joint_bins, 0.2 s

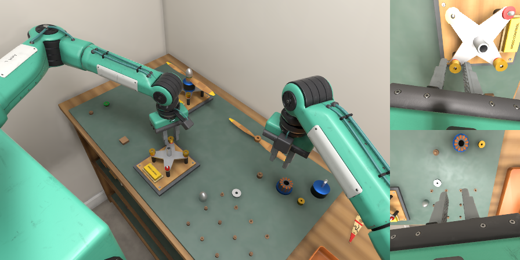R joints 84 48 -74 107 89 -102 59, 563 -238 216, -1 0 -100, -2 -100 0, 25. L joints 85 33 -97 109 83 -83 143, 525 102 87, 0 0 -100, -92 39 0, 29. Torso joints 677. Base. Camera 109 -305 769, 54 40 -74, 61 -79 1

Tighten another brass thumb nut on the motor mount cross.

128 128 128 128 128 128 128 57 126 128 130 128 127 127 154 66 128 128 128 128
